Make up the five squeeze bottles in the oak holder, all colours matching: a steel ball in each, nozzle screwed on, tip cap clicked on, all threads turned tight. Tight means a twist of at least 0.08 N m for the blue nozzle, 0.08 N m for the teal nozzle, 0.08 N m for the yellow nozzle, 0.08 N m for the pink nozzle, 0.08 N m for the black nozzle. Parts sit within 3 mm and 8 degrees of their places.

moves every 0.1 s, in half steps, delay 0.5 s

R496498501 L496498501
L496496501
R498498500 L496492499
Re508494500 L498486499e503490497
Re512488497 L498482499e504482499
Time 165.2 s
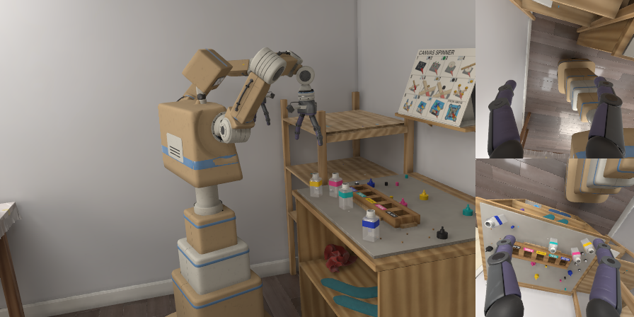C513 R561580653500600500454500589126t500426646i500574647e524508610 L525587818500600500546500411126t500575646i500426647e470516806

Re514486497 L496478499e504478499
Re514486497 L496474501e503476497
Re516482496 L496468501e503470495
R496500499e517480496 L496464499e505468497
Re519478495 L498460499e505464497
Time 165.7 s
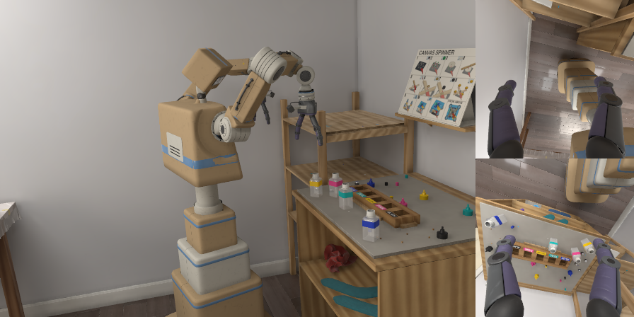C513 R561580653500600500454500589126t500426646i500574647e525507610 L525585818500600500546500411126t500575646i500426647e470515806

Re520476497 L498458500e505462495
Re520476497 L496456501e503460495
Re520476499 L496456501e503460495
Re520476499 L496454501e505458495
Re521476501 L496454501e505460495
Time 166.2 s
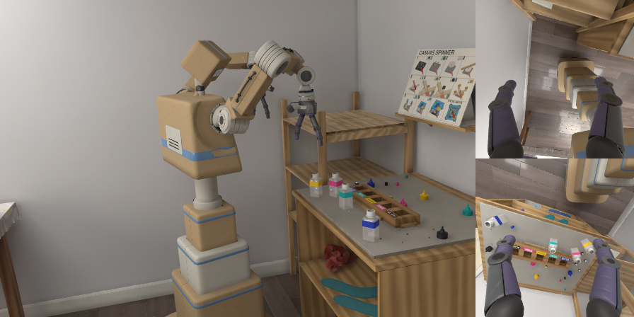C513 R561580653500600500454500589126t500426646i500574647e528503608 L525577818500600500546500411126t500575646i500426647e470507805

Re521474503 L496456499e503460495
Re521474503 L496456499e503458495
R498496500e522474505 L496458501e503458497
Re520476506 L496462501e504464499
Re518478506 L496464501e504466499
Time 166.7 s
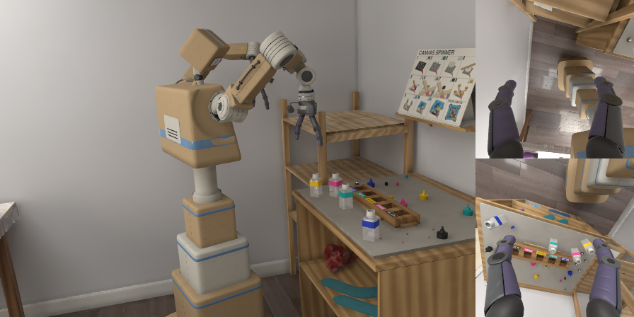C513 R561580653500600500454500589126t500426646i500574647e533496607 L525566818500600500546500411126t500575646i500426647e469495804

R496496501e515482504 L496470499e505472497
Re512486505 L496474499e505476495
Re510488506 L496478501e505482495
R496494501 L496482501e505486497
L496488501e503492497
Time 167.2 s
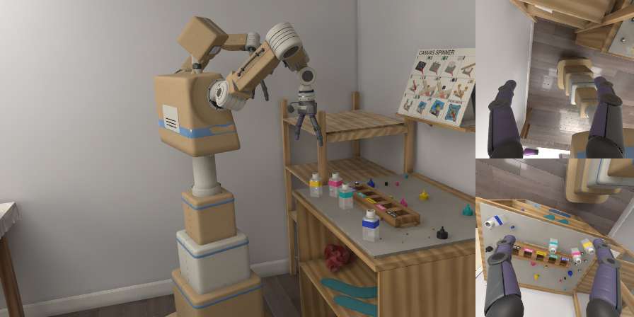C513 R561580653500600500454500589126t500426646i500574647e538490607 L525555818500600500546500411126t500575646i500426647e469484804

hold
hold
hold
B499499502
B497494509
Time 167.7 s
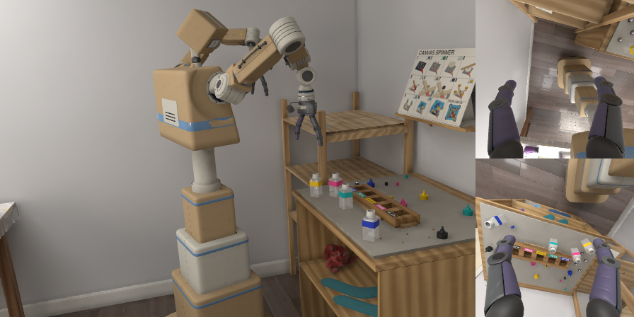C513 R561580653500600500454500589126t500426646i500574647e540486608 L525550818500600500546500411126t500575646i500426647e469477804

B494488519
B490481529
B487475538
B484470546
B482465555
B480459562
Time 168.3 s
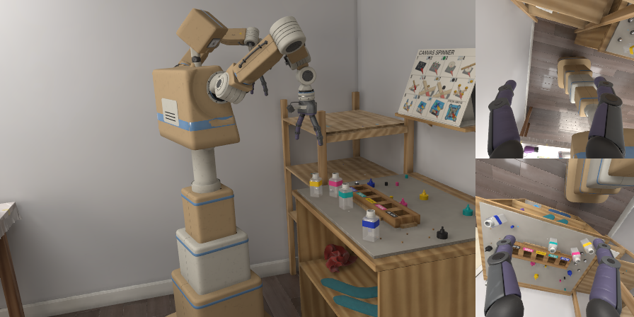C513 R562580653500600500454500589126t500426646i500574647e541485607 L524550818500600500546500411126t500575646i500426647e468476803

B478454569
B477451574
B476449578
B475447580
B475447580
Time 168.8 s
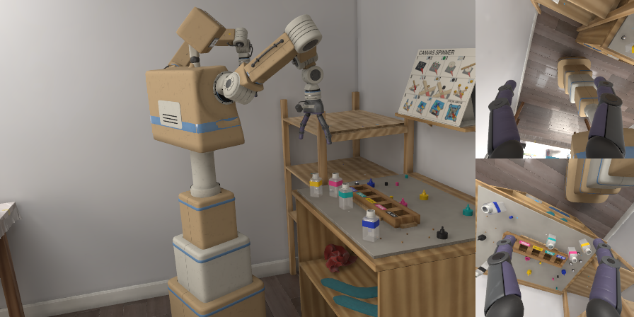C513 R568580654500600500441500581126t500426646i500574647e555485606 L506549811500600500559500419126t500575646i500426647e453476788

B474446582
B475447581
B476450576
B476451575
B478454570
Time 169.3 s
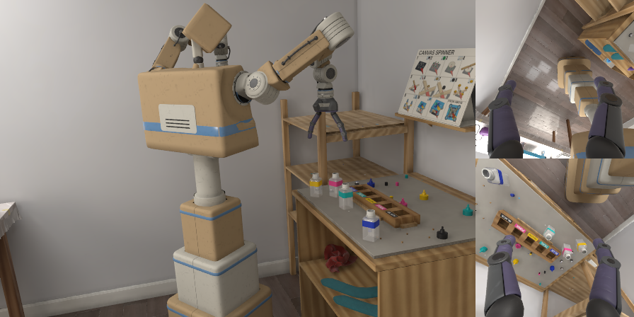C513 R581580658500600500421500562126t500426646i500574647e581485608 L478549792500600500579500438126t500575646i500426647e434476756

B480459562
B482464554
B484469547
B487475539
B491482528
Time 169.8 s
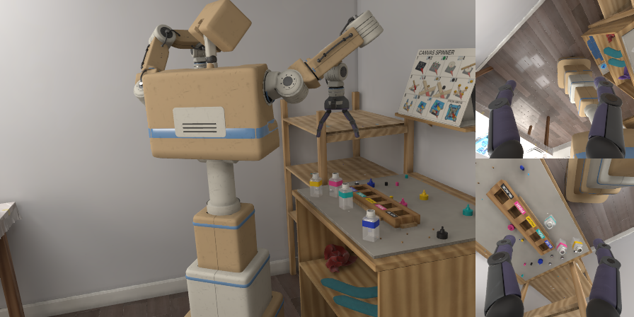C513 R592580666500600500407500536126t500426646i500574647e606485618 L455550765500600500593500464126t500575646i500426647e423477717

B494487519
B497494509
hold
hold
hold
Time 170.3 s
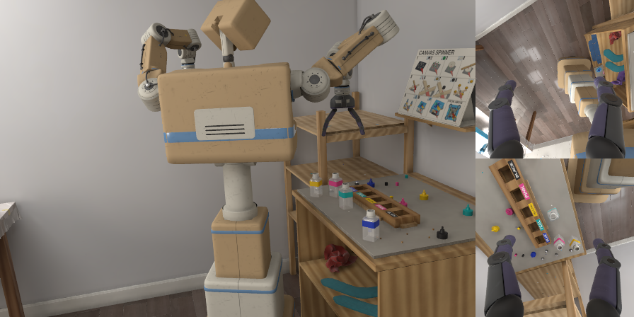C513 R598580672500600500402500518126t500426646i500574647e621485629 L445549743500600500598500482126t500575646i500426647e422477690

hold
hold
hold
hold
hold
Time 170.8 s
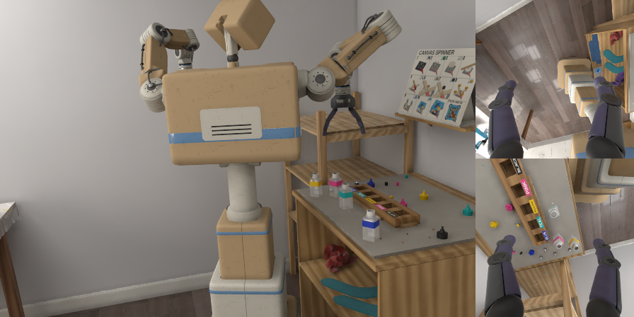C513 R599580674500600500401500514126t500426646i500574647e624485631 L443550740500600500599500486126t500575646i500426647e423477685

E494502
E473507
E441516
E411524
E396528
E404526
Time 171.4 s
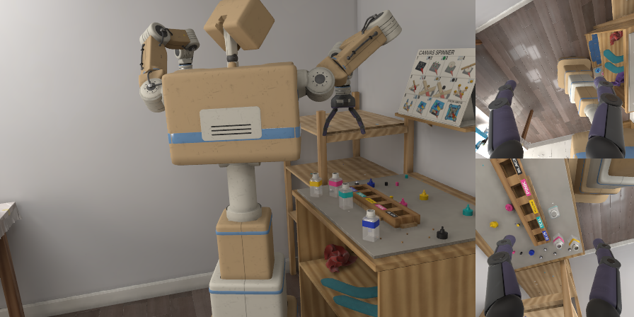C513 R599580674500600500401500514126t500426646i500574647e624485631 L443549739500600500599500486126t500575646i500426647e423476685

E431519
hold
hold
hold
hold
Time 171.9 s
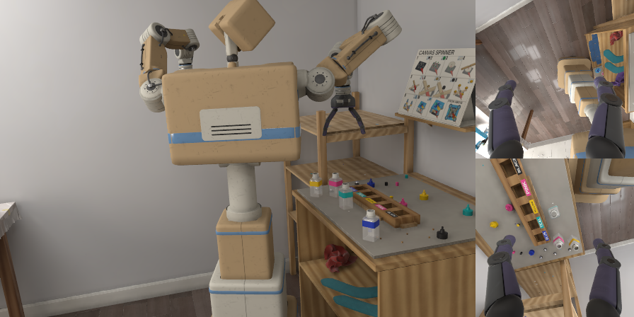C513 R599580674500600500401500514126t500426646i500574647e624485631 L443549739500600500599500486126t500575646i500426647e423476685

hold
hold
hold
R500496498
R508496501502504500500
R519494505504510499500e501498492
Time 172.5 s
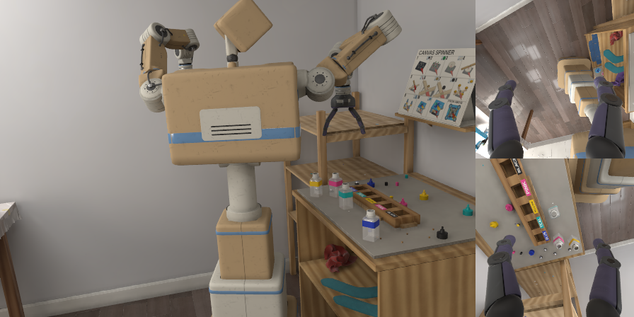C513 R599580674500600500401500514126t500426646i500574647e624485631 L443549739500600500599500486126t500575646i500426647e423476685

R535490510509516497500e503496484
R548488514511522498500e504496476
R565486513513528498500e507500469
R581486512515536496500e509502461
R596484508517540495500e509504457
R608486500519542495500e510508453
R622490488519546495500e511512447
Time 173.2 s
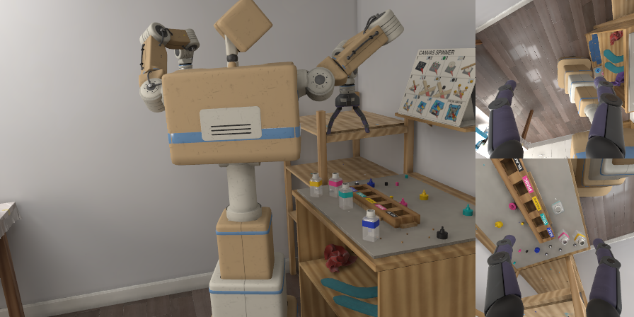C513 R605579676501600504403500523126t500426646i500574647e625485628 L443549739500600500599500486126t500575646i500426647e423476685

R628496475519550495500e513520447
R632504462517552495500e513526447
R635514446515552494500e515534450
R630526431513550494500
R621536419509550493500e514544456
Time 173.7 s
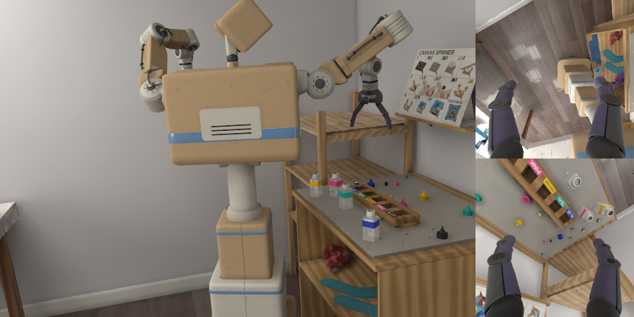C513 R630576679506598518416495554126t500426646i500574647e628487616 L443549739500600500599500486126t500575646i500426647e423476685

R613548408507548495500e513550462
R600558402503546496500e514554468
R586564401499542496500e512554476
R574568403497538493500e511554482
R558568409495532493500e510552488
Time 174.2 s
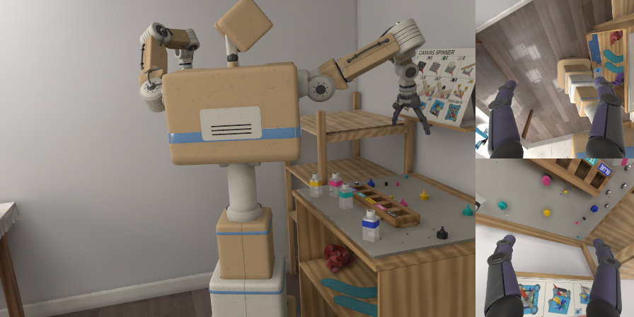C513 R666580666518595526448487584126t500426646i500574647e631495601 L443549739500600500599500486126t500575646i500426647e423476686

R547564415491528494500e509550493
R540558422489524494500e510546502
R530550430489520494500e508540503
R525540439491514494500e506534503
R519532448491512494500e505526507
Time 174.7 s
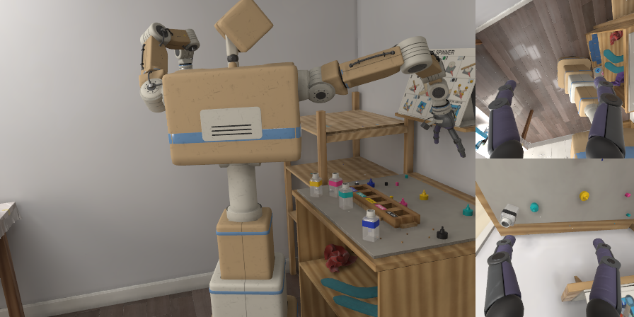C513 R690597642529594518482487598126t500426646i500574647e634508592 L443549739500600500599500486126t500575646i500426647e423477686

R515524460492510497500e505522509
R510516467492508497500e505520509
R508510479
R502504488496502497500
hold
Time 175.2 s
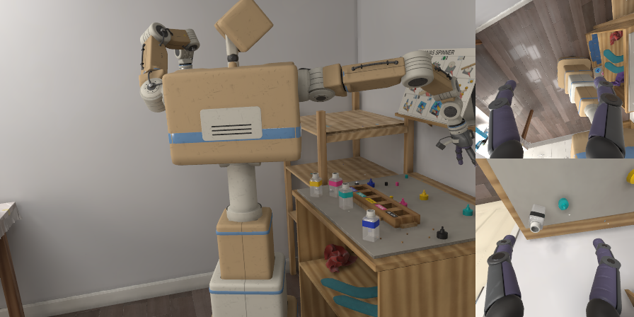C513 R700612623535593504500496600126t500426646i500574647e636518591 L443549739500600500599500486126t500575646i500426647e423477686

hold
hold
hold
hold
R494492497
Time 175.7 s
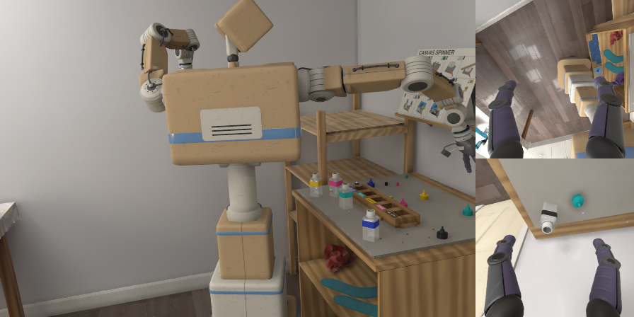C513 R703616617537593498505500600126t500426646i500574647e637522592 L443549739500600500599500486126t500575646i500426647e423477686

hold
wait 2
R507500493t500505500i500494500
R518506487t500512500i500488500
R530524479501500496500
R539540472501500494500t500510499i500490499
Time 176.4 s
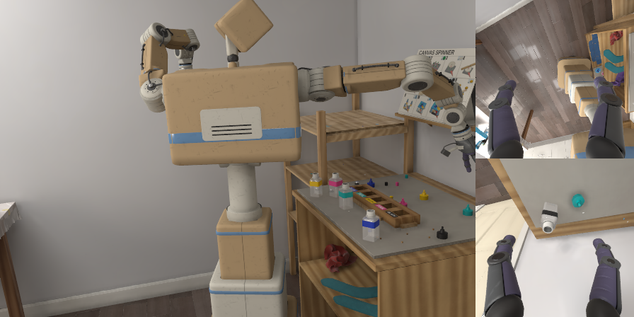C513 R702615617538593498505500600126t500426646i500574647e636522592 L443549739500600500599500486126t500575646i500426647e423477686

R530542479t500507500i500489500
R516534489501500496500t500506500i500489500
R503520494t500505500i500488500
Rt500506500i500489500
Rt500507500i500488500
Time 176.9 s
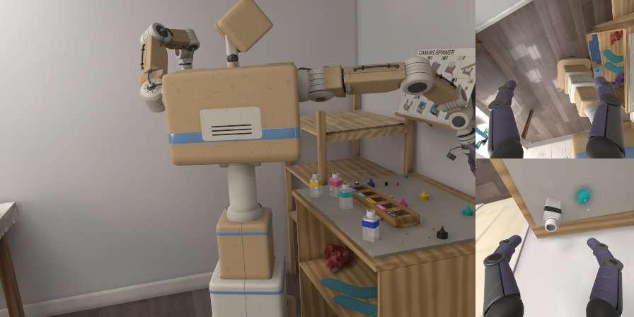C513 R707619614539592498505500600109t500437646i500562647e637524594 L443549739500600500599500486126t500575646i500426647e423477686

Rt500508500i500488500
Rt500508500i500488500
Rt500508500i500488500
Rt500508500i500489500
Rt500508500i500495500
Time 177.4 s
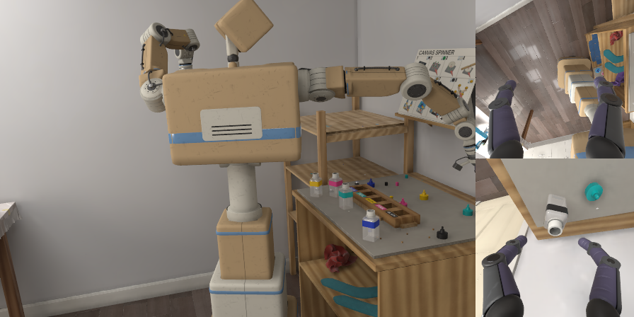C513 R711626612540591498505500600083t500446646i500546647e638528600 L443549739500600500599500486126t500575646i500426647e423477686

Rt500511500i500496500
Rt500512500
Rt500503499i500492498
Rt500515496i500474491
Rt500504499i500495499
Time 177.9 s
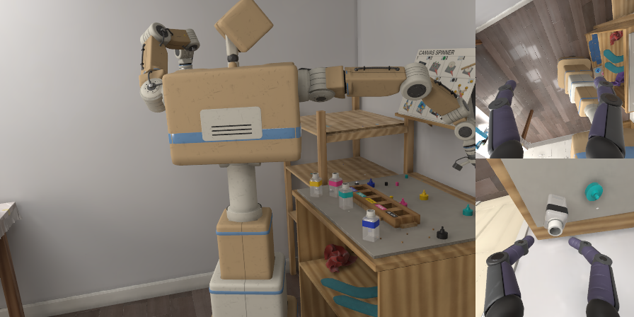C513 R711626612540591498505500600054t500459646i500530647e638528600 L443549739500600500599500486126t500575646i500426647e423477686

R496508499t500502501i500507502
R494522499
R494528499
R496524497t500503500i500497500
R496516497t500505500i500495500
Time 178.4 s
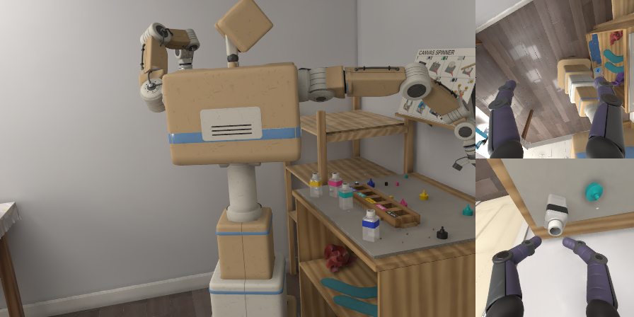C513 R711626612540591498505500600024t500474644i500515643e638528600 L443549739500600500599500486126t500575646i500426647e423477686

R496506499t500505500
R498498498t500505500i500495500
Rt500505500i500495500
Rt500505500i500495500
Rt500501500i500499500
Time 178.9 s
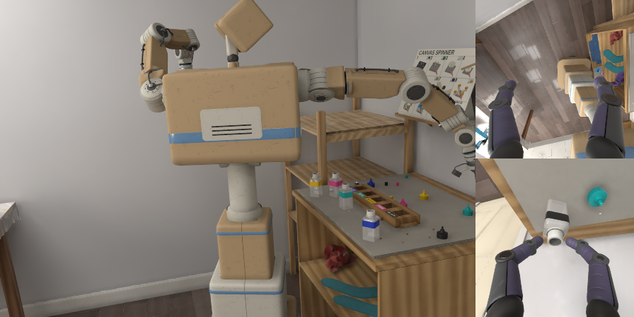C513 R711632612540591498505500600034t500474646i500525647e639532603 L443549739500600500599500486126t500575646i500426647e423477686

R496478501t500504498i500492497
R491456505t500508497i500486495
R475430514500490500500t500511496i500483493
R459412525500478500500
R442406531500456500500t500511496
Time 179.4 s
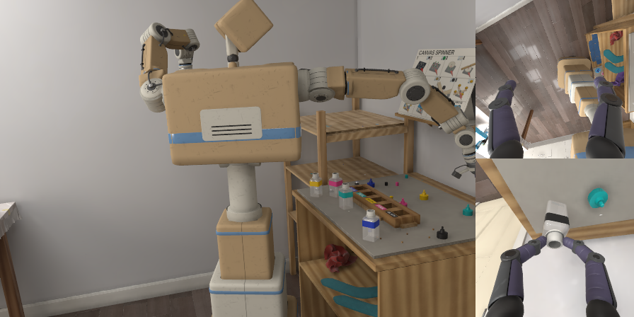C513 R711633612540591498505500600023t500480646i500520647e639532604 L443549739500600500599500486126t500575646i500426647e423477686

R427410532500436500500e466446415
R418424529502426500500
R415442524502424500500
R412458517500422502500
R409470513500420502500
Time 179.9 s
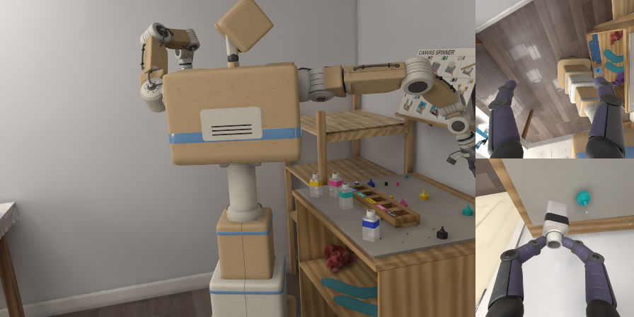C513 R705618616541591503494500600020t500480646i500517646e637524593 L443549739500600500599500486126t500575646i500426647e423477686

R409484509502422502500
R410494505502424502500
R408508502502422500500
R406518502502422500500
R406534502502422502500e504504503
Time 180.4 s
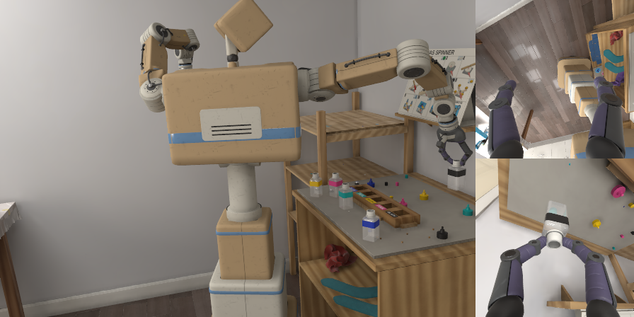C513 R684603623531591527433501575020t500481646i500517646e627510574 L443549739500600500599500486126t500575646i500426647e423477686

R411546501500424502500e516514513
R418558504500430500500
R426566506500438500500
R446556505500458500500
R467542502500478500500
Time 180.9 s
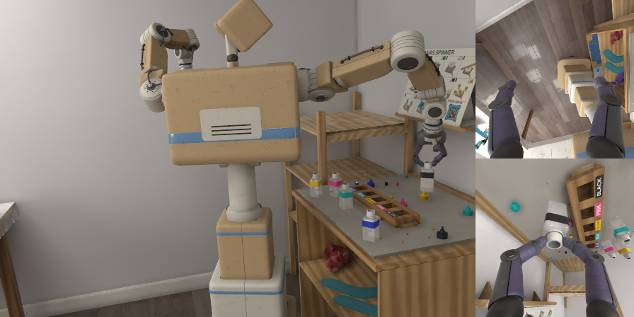C513 R659605625506591541401501514020t500481646i500517646e621504569 L443549739500600500599500486126t500575646i500426647e423477686

R484520501500492500500
hold
R496498497
hold
hold
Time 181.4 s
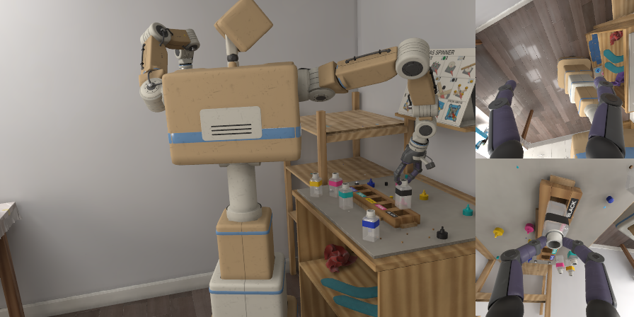C513 R641620627485591538407500463020t500481646i500517646e627509575 L443549739500600500599500486126t500575646i500426647e423477686

hold
hold
R500498500500498498500
R500502500501496496500
R498504500
R498508500500498498500
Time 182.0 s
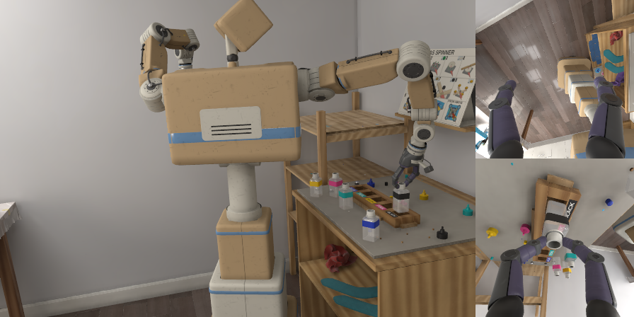C513 R640622627484591538408500461020t500481646i500517646e628511576 L443549739500600500599500486126t500575646i500426647e423477686

R498514498
R498520498
R498522500500500500500
R498522500
R498520498
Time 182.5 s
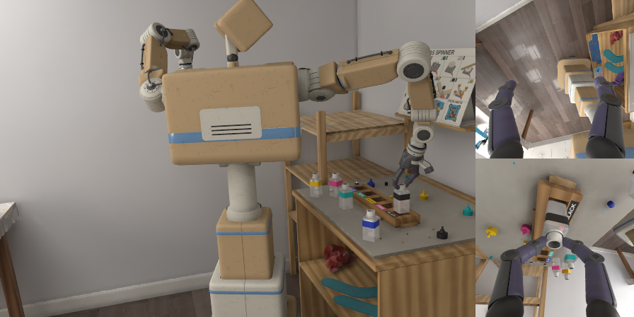C513 R640623627485591538409501459020t500481646i500517646e629512577 L443549739500600500599500486126t500575646i500426647e423477686

R498514498
R496506497
hold
R498498498
hold
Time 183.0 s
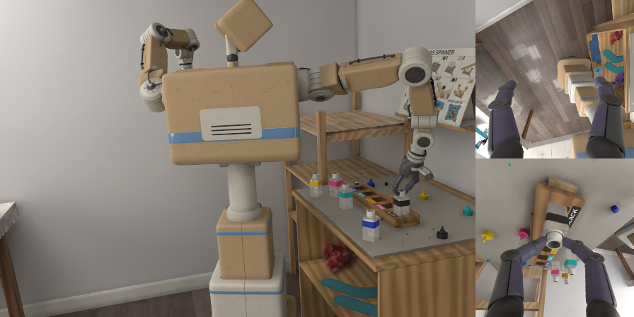C513 R640630627484591537409501459020t500481646i500517646e631515579 L443549739500600500599500486126t500575646i500426647e423477686

R498498500t500508497i500489496
Rt500503499i500496499
R498496500t500499500i500501500
Rt500497500i500503500
R496492497500498500500t500495500i500504500
R493476495498492498500t500493500i500507500
R487458492497482495500t500496500
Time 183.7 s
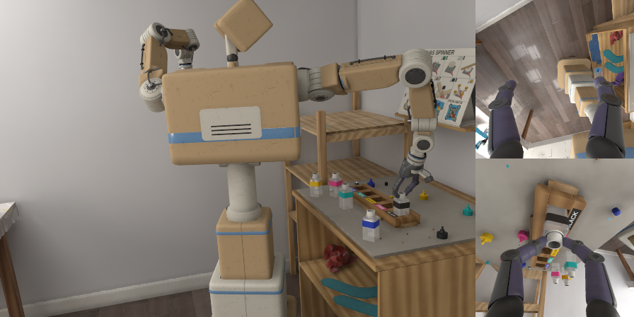C513 R640631627484591537409501459020t500481646i500518646e632517580 L443549739500600500599500486126t500575646i500426647e423477686

R469446480493462493500i500504500
R451442467491442492500t500499500i500502500
R441456455491430494500e486458498
R438476449490424496500e494470509
R440494447494424499500e504482521
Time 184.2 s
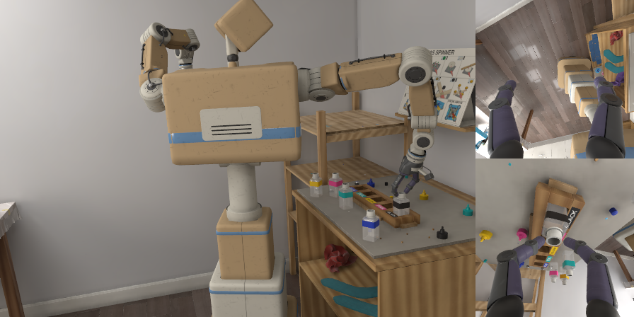C513 R640628627484592536411502455033t500474646i500524646e631515580 L443549739500600500599500486126t500575646i500426647e423477686

R440502445495422503500e510490526
R440510445497424508500e514502527
R437516442498424510500e516510525
R435520442500428512500
R436520446500438512500
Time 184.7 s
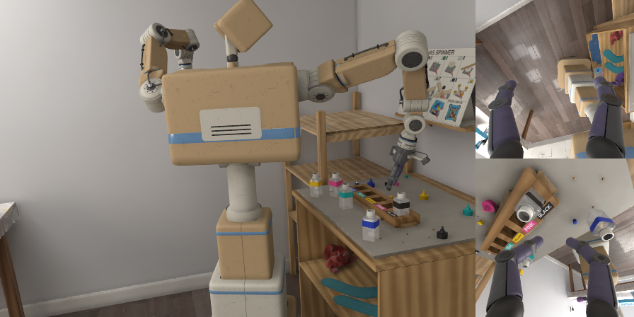C513 R626619616475595516450501414037t500473646i500527646e627504579 L443549739500600500599500486126t500575646i500426647e423477686

R449520457500456510500
R466516472501476506500
R482510487
R493502495500498500500
hold
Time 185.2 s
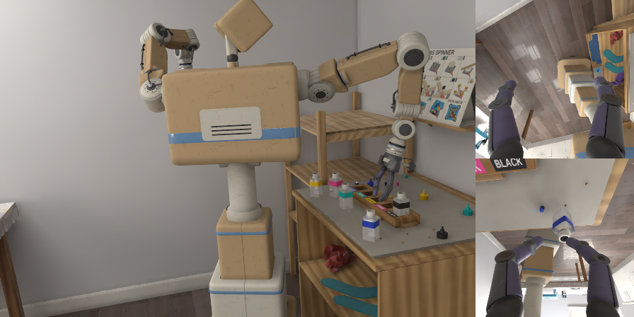C513 R610623601463593493515499401037t500473646i500527646e631504585 L443549739500600500599500486126t500575646i500426647e423477686

hold
hold
R496512499
R496526499
R496530499
R498526498t500504500i500496500
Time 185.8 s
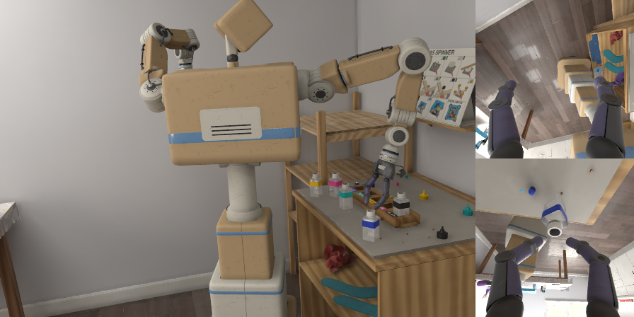C513 R604626596461591488531500405037t500473646i500527646e633508588 L443549739500600500599500486126t500575646i500426647e423477686

R498516498
Rt500504500i500496500
Rt500504500i500496500
Rt500504500i500496500
Rt500504500i500496500
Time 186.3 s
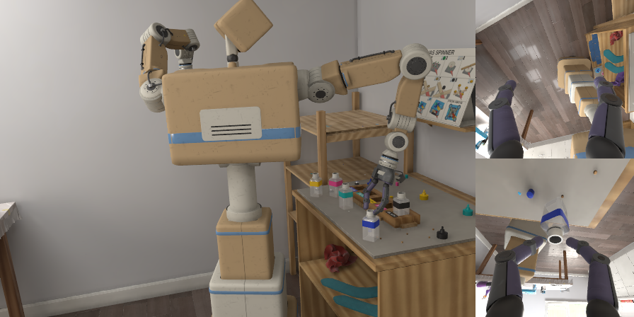C513 R603631596461591488531500405037t500473646i500527646e635512591 L443549739500600500599500486126t500575646i500426647e423477686

R498496500t500504500i500496500
R501480506500504500500t500502499i500497499
R507462519500510500500t500506498i500490497
R515444543500524500500t500509496i500484494
R523436567500540500500t500510496
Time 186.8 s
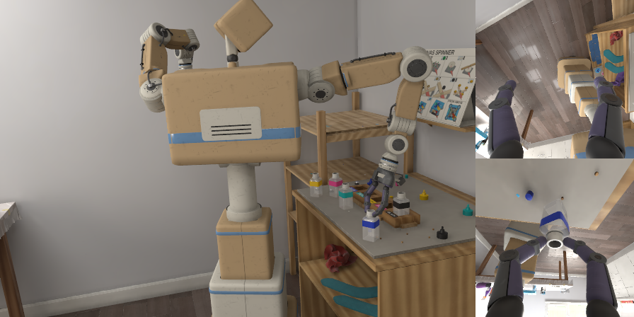C513 R604633596461591488531500405025t500479646i500521646e635514592 L443549739500600500599500486126t500575646i500426647e423477686

R528440586500556500500t500511496i500484494
R528452598500564500500e488492478
R529464604502570502500t500510497
R526476608502572502500
R521488603500572500500
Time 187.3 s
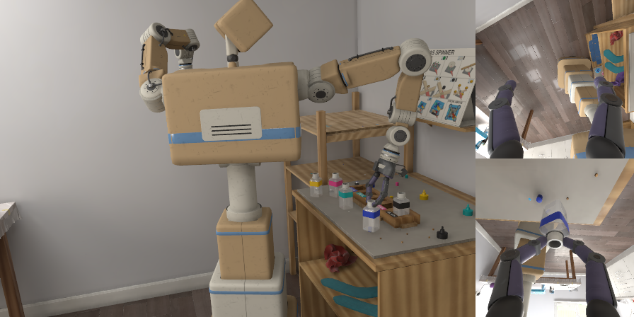C513 R606625603460592493518500402022t500481645i500519646e633509589 L443549739500600500599500486126t500575646i500426647e423477686

R519494605500574500500
R515500604502574500500
R513504602502574500500
R511508601500574498500
R509508603500574498500
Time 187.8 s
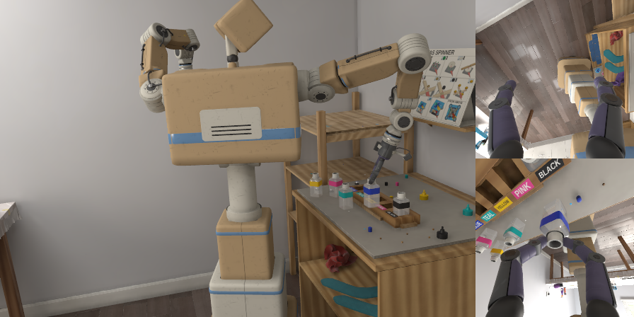C513 R614615631463591516460500409021t500481646i500519646e631506584 L443549739500600500599500486126t500575646i500426647e423477686

R507510611500574500500
R509510613500574500500
R508510617500572498500
R507510615500564498500
R506508609502556498500e493558614
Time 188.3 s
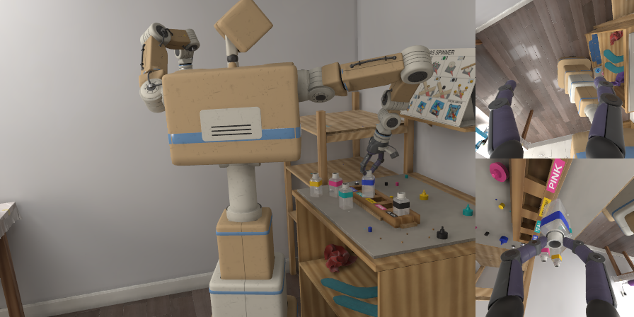C513 R619617659481591536411500454021t500481646i500519646e635515590 L443549739500600500599500486126t500575646i500426647e423477686

R504506592500544498500e484544605
R505502568500526498500
R501504543500514500500
R499502518
hold
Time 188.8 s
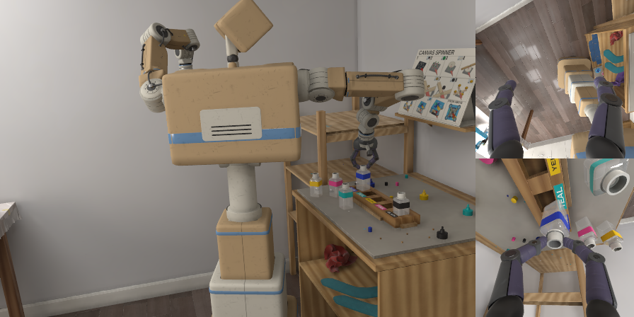C513 R622620690505591540401499515021t500481646i500519646e639533613 L443549740500600500599500486126t500575646i500426647e423477686

hold
R498496498
hold
hold
hold
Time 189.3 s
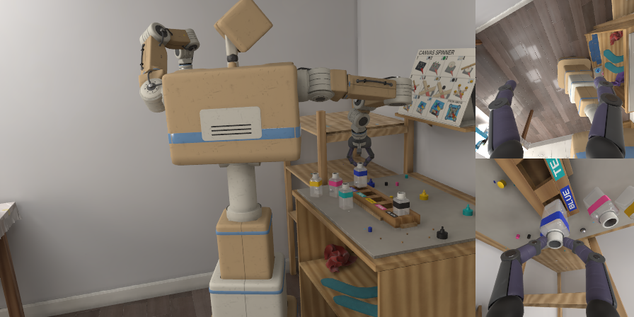C513 R623622704512591539405499532021t500481646i500519646e636539629 L443549739500600500599500486126t500575646i500426647e423476685

hold
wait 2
R499498496
hold
R498496498
hold
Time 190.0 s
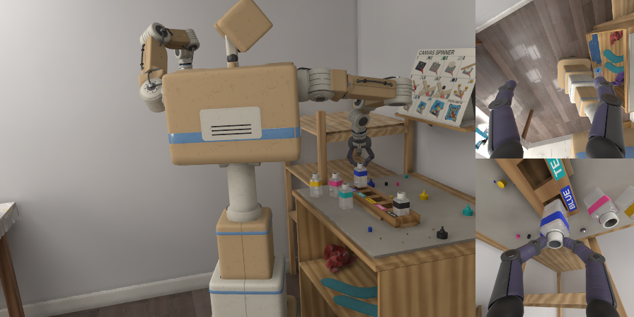C513 R623622704513591539405499532021t500481646i500519646e636540629 L443549739500600500599500486126t500575646i500426647e423476685

hold
R496498497500502498500
R496498497500504498500
R496500497498506500500
R496500497498508500500
R496502497
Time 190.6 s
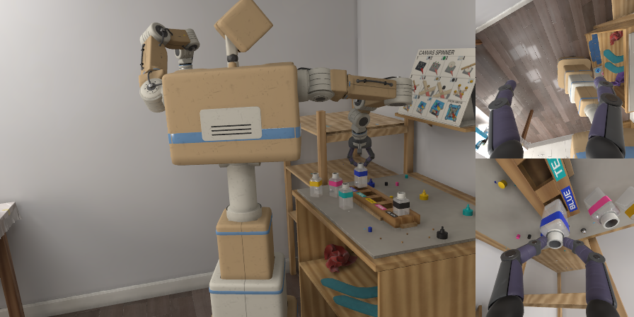C513 R624622704513591539405499532021t500481646i500519646e636539629 L443549739500600500599500486126t500575646i500426647e423476685

R496506497
R498514498
R498520498
R498522498
R498520498
